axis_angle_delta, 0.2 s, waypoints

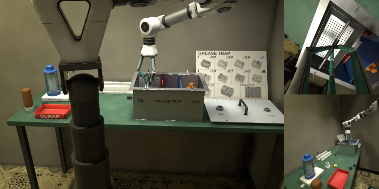R 385 -329 165, 1 2 -100, -29 -96 -2, 0, tips 0 -5 199, 4 3 199, -4 4 199. Base. Camera -801 -38 610, 90 -19 -39, -22 -98 -1

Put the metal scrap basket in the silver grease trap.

position: 0.0 0.0 -0.9; rotation: 0.33 -0.93 -0.12 0.2; gripper: 1.8; thumb: 0.0 1.7 -0.7; index: -1.9 -1.2 -0.9; middle: 1.9 -1.2 -0.9
base: 0.0 0.0 0.0
